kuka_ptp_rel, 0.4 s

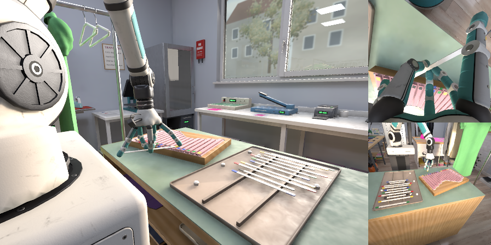R joints -46 28 113 -4 39 -21, 409 342 69, 4 -2 -100, 35 93 -1, 10, tips 0 -13 148, 106 -34 135, 8 10 147, -8 10 147, -105 -34 135. Torso joints 706. Base. Camera 100 -234 299, 62 75 -21, 77 -64 -2

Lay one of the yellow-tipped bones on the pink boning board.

PTP_REL {A1 -8.13, A2 4.65, A3 -8.06, A4 1.06, A5 3.10, A6 -9.07}
GRIP(0.0)
